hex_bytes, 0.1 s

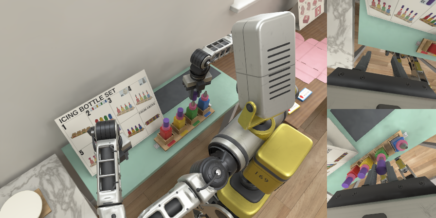R 141 759 667, 0 100 1, 94 -1 35, 25. L -161 754 343, -1 100 0, 74 0 67, 57. Base. Camera 947, 0 79 61, 100 0 0

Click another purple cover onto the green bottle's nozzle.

7FB7F87FD800800800FD38008008008008008007A9800800800
